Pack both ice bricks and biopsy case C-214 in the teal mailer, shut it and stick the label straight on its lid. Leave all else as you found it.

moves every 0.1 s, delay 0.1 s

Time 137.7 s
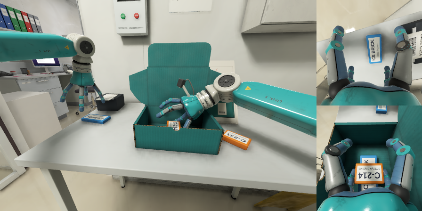C521 R505544339417555511548559565099t500445623i555500623m500557623r442500623e587522271 L416537363477597507457483589126t500573623i573500623m500427623r427500623e395490295 E506521

L490515503
L496506500
L499500499501500500500
L500498499
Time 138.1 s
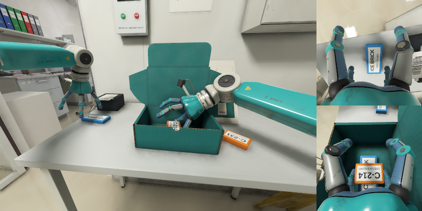C521 R505544339417555511548559565099t500445623i555500623m500557623r442500623e587522271 L411544365476597506452483586126t500573623i573500623m500427623r427500623e396492295 E506521

Rt500498500i503500500m500461495r540500495
Rt500489500i511500500m500468501r532500501
R500498499t500486501i517500500m500476507r524500507
Ri515500500m500480508r521500508
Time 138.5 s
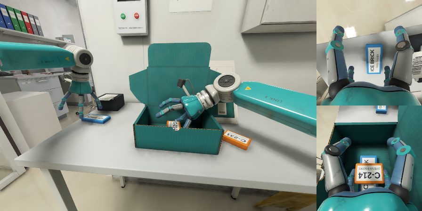C521 R505544339417555511548559565102t500442623i558500623m500558623r442500623e587522271 L411544365476597506452483586126t500573623i573500623m500427623r427500623e396492295 E506521

Rt500494500m500483506r518500506
R499500499t500496499m500485504r515500504
R499499499m500486503r514500503
Rm500488503r512500503
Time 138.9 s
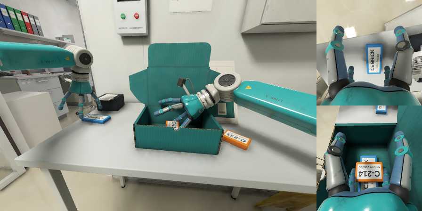C521 R505543339417555511548559565119t500429623i573500623m500562628r439500628e587522271 L411544365476597506452483586126t500573623i573500623m500427623r427500623e396492295 E506521

Rm500489503r511500503
Rm500491502r509500502
Rm500493502r507500502
Rm500494501r506500501
Rm500496500r504500500
R500498499m500498500r502500500
Rm500500499r500500499
Rm500502499r497500499
Rm500503499r496500498
Rm500505499r495500498
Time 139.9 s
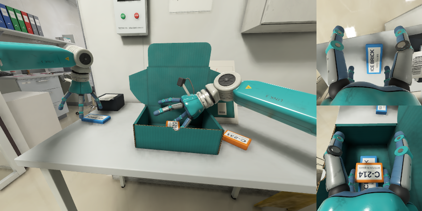C521 R505543339417555511548559565123t500428623i573500623m500564626r436500626e587521271 L411544365476597506452483586126t500573623i573500623m500427623r427500623e396492295 E506521

Rm500505498r495500498
Rm500505498r495500498
R500499500m500504499r496500499
Rm500503499r497500499
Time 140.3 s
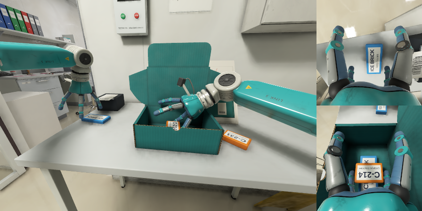C521 R505543339417555511548559565126t500428623i573500623m500570624r430500624e587522271 L411544365476597506452483586126t500573623i573500623m500427623r427500623e396492295 E506521

R499499499m500502499
hold
hold
R502485499 L503510504500499500500t500498500i498500500m500502500r502500500
R504472498 L506522508t500489500i490500500m500510500r510500500
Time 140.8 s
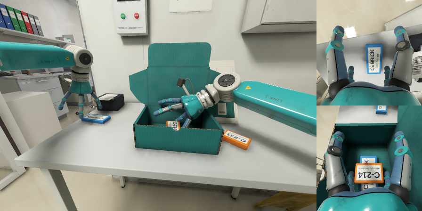C521 R505543339417555511548559565126t500428623i573500623m500572623r428500623e587522271 L411544365476597506452483586126t500573623i573500623m500427623r427500623e396492295 E506521

R508461497 L508525507500499500500t500488500i488500500m500512500r512500500
R513457494500501500500 L506521504500499500500t500489500i489500500m500511500r511500500
R520457486500503500500e523490496 L505515500t500493500i490500500m500511500r511500500
R527462479500505500500e530495488 L505509499t500494500i490500500m500511500r511500500
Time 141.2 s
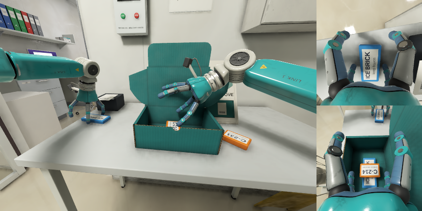C521 R509529338417555512548559565126t500428623i573500623m500573623r428500623e592516273 L414554368476597505451483585109t500561623i561500624m500439623r439500624e403495297 E506521

R532469472500506499500e535497481 L504505498t500495500i490500500m500511500r511500500
R534475469499507499500e538498476 L504505498t500495500i490500500m500512500r512500500
R535478468499509500500e538498472 L503504498t500494500i489500499m500513500r512500500
R536480468500510500500e537498469 Lt500493500i496500500m500506501r505500500
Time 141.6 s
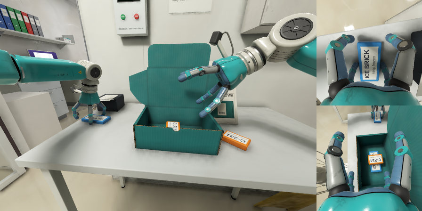C521 R524515326420556521556558559126t500428623i573500623m500573623r428500623e607515266 L416556368477597506451484585091t500553623i549500624m500449623r450500623e404497297 E506521

R538481469500510499500e536495467 Lt500492500i496500500m500506501r505500501
R540482471499511499500 L499501499t500492500i497500500m500500501r500500501
R542482477499513500500 L499498499t500501500i494500499m500507500r506500500
R545482483500514500500 L499493499t500493499i480500496m500521497r521500497
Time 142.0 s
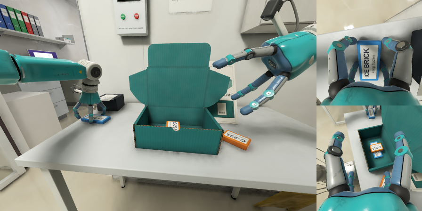C521 R541507313425557534566558548126t500428623i573500623m500573623r428500623e623513252 L417556368477597505450484585078t500544623i544500623m500452623r453500623e404497297 E506521

R547481487500515500500 L499484499t500483496i467500489m500536490r536500489
R547481489500515501500 L500474499t500477494i466500486m500541486r541500485
R545481490500514500500 L500469499t500502501i513500503m500504500r503500500
R541482492500512500500e513488471 L499469499t500511503
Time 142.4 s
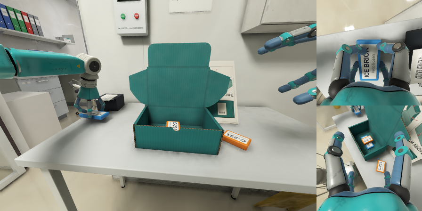C521 R559500309433556548573558535126t500428623i573500623m500573623r428500623e635506235 L416551368476597506451483585062t500531620i516500615m500455623r456500623e403494297 E506521

R533485494499510499500e509491478 L499479500i528500509m500505500r503500500
R525488495499508499500 Lm500507500r506500500
R514493497 L501498499r507500500
R505497499 Lm500508500r508500500
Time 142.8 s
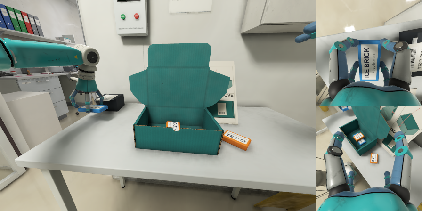C521 R573494306441557557578558523126t500428623i573500623m500573623r428500623e639502225 L416543368476597506451483585074t500541623i539500623m500454623r454500623e401491298 E506521

Lm500509499r509500499
Lm500510499r510500499
Rt500505500i496500500m500495500r504500500 L500496499m500511499r511500499
Rt500513500i488500500m500488500r512500500 L503486497500504500500r511500499
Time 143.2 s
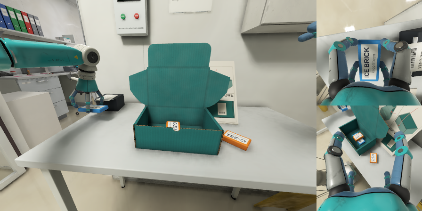C521 R575494306442557558579558522126t500428623i573500623m500573623r428500623e640501224 L416543368476597506451483585074t500541623i541500623m500454623r454500623e401491298 E506521

Rm500488500r512500500 L507475494501508500500m500512499r512500499
Rt500510500i490500499m500489499r511500499 L513475491501512500500r513500499
Rt500506500i490500499m500489499r511500499 L516482488500516500500m500513498r514500498
Rt500505500i489500500m500488500r511500500 L518489487500518500500m500514498r514500498
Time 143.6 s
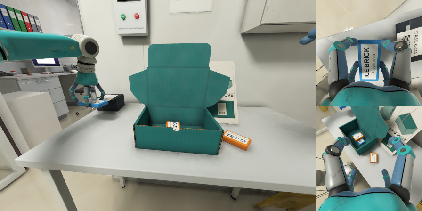C521 R575494306442557558579558522106t500440623i561500624m500560623r440500623e640501224 L419535366477597509460482590073t500541623i541500623m500455624r454500624e398488297 E506521

Rt500504500i488500500m500487500r512500500 L518492486500519500500m500515498r515500498e492504496
Rt500505500i488500500m500487500r513500500 L518494486500519500500
Rt500507500i488500500m500488500r512500500 L518495486500518500500m500516498r516500498
Rt500508500i488500500m500488500r512500500 L519495487500518500500m500516497r517500497
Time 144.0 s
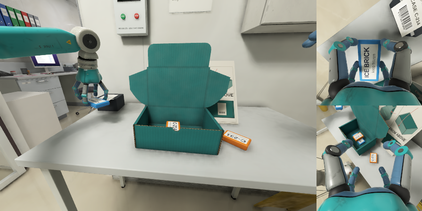C521 R575494306442557558579558522086t500446623i548500623m500546623r453500623e640501224 L427532361480597515486482597073t500541623i541500623m500455623r455500623e395489295 E506521

Rt500509500i488500500m500488500r512500500 L520495487500519500500m500517497
Rt500509500i488500500m500488500r512500500 L520496487500519501500m500518497r518500497
Rt500511500i488500500m500489500r511500500 L520496486500518501500
Rt500512500i495500500m500495500r505500500 L521495486500518500500m500519497r519500497
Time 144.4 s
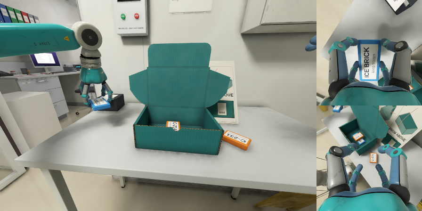C521 R575494306442557558579558522063t500456623i535500623m500533623r467500623e640501224 L436531355484597520514482597073t500541623i541500623m500455623r455500623e393489295 E506521

Rt500512500i495500500m500496500r505500500 L521495487500519500500m500519496r519500496
Rt500509500i499500500m500499500r501500500 L521495487501519500500m500520496r520500496
Rt500506498i486500496m500487496r513500496 L521494487501518500500
Rt500503500i497500500m500499500r501500500 L521494487500518500500m500521496r521500496
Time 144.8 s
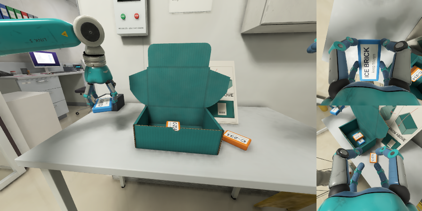C521 R575494306442557558579558522043t500470623i528500623m500526623r474500623e640501224 L445529350490596524540482590073t500541623i541500623m500455623r455500623e393489295 E506521

Rt500507498i491500497m500492497r509500497 L522494488500519500500
Rt500515495i484500492m500484492r517500492 L523495488501519500500m500522496r522500496
Rt500501500i500500501m500500501r500500501 L523495488501518500500m500522495r523500495
Rt500496502i508500503m500508503r492500503 L522495489500518499500m500523495
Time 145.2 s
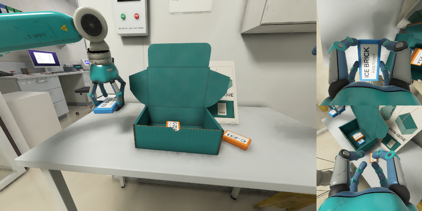C521 R575494306442557558579558522026t500478621i518500620m500517620r483500620e640501224 L455528345497596527564481575073t500541623i541500623m500455623r455500623e395488295 E506521

L522494490500519499500r524500495
L522494490501519500500m500524495
L523495491501518500500
Ri501500500 L523495492501518500500m500525495r525500495
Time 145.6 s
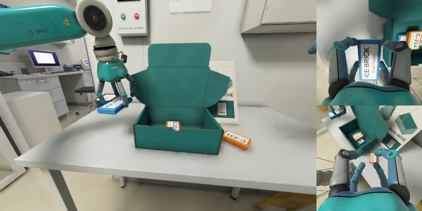C521 R575494306442557558579558522036t500475623i524500623m500524623r476500623e640501224 L465526341505596528582480554073t500541623i541500623m500455623r455500623e397488297 E506521

R499498500499501501500 L522495492501519500500m500525494r526500494
R493494506496502503500 L521495493500519499500m500526494
R486489514493503505500 L521496494500518499500r527500494
R480484521490505507500 L521496495501518500500m500527494
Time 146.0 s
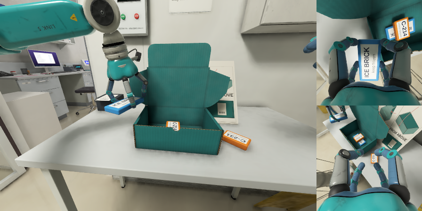C521 R574493307441558557578560519037t500474623i525500623m500525623r475500623e639501226 L475525338513596526593479529072t500541623i541500623m500455623r455500623e401487299 E506521

R476481525488506509500 L521496495501519500500
R473479527486506511500 L521496496501519499500m500528494r528500493
R472479528485507511500 L521496497500518499500m500528493
R471479528486507510500 L521496497500518500500m500529493r529500493
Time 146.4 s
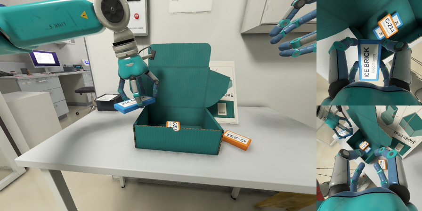C521 R562485319437560550568573499037t500474623i525500623m500525623r475500623e635495244 L485524336521595522598478499072t500541623i541500623m500456623r455500623e406487300 E506521

R470479528486507510500 L520496498501518500500
R469479528485506510500 L519496498501519499500r530500492
R468479528485506510500 L519497499500519499500m500530493
R468480527485507510500 L520498500500518499500r531500492
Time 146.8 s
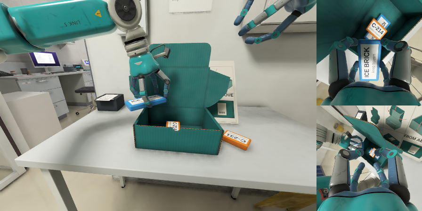C521 R549477332433561543556579475037t500474623i525500623m500525623r475500623e624489263 L494523335527595515593478472072t500541623i541500623m500456623r455500623e412486302 E506521

R469481526486507509500 L520498500500518499500m500531492
R470483525486507509500 L519499500501519499500r532500491
R471485525485507509500 L519500501501519500500
R472487524485507509500 L521503501500518500500m500532492r533500491
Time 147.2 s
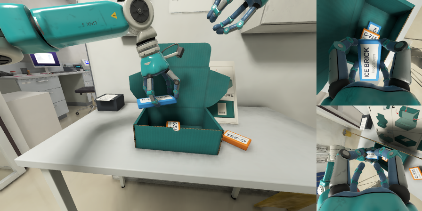C521 R536470343428560536541578452037t500474623i525500623m500525623r475500623e611482277 L503523336532595508582477447072t500541623i541500623m500456623r455500623e420485303 E506521

R474491523485507509500 L523507501500518499500
R476501521486507509500 L525517501500518499500m500533491
R479512518488507508500 L526526501501516499500r534500490
R487521512492504505500 L521533500501511500500
